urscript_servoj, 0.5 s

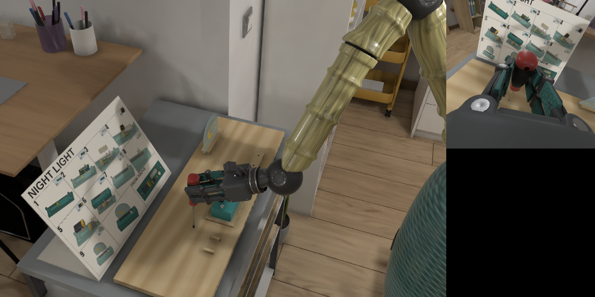R joints 150 -4 47 124 -140 -49 -39, 666 202 184, 87 31 -39, 34 -94 0, 32. Torso joints 516. Camera 174 845 1026, 41 -63 -66, -84 -54 0
servoj([2.6170, -0.0654, 0.8243, 2.1638, -2.4419, -0.8564, -0.6736])
rq_move(182)
set_torso([0.516])

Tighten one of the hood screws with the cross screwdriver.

servoj([2.7588, -0.1390, 0.7380, 2.0501, -1.8647, -0.4094, -1.1111])
rq_move(255)
